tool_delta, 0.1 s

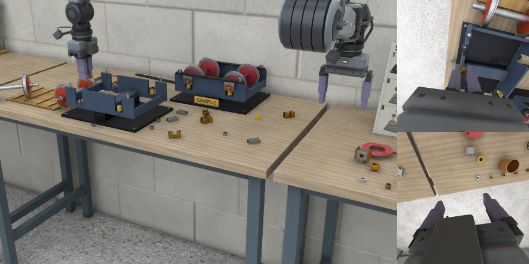R 363 428 1211, 0 100 0, 88 0 -48, 94. L -375 480 1618, 0 100 0, 47 0 89, 15. Base. Camera 638, 0 39 92, 100 0 0

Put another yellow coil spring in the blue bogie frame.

R500500500 L533500517500500500496 B500500500
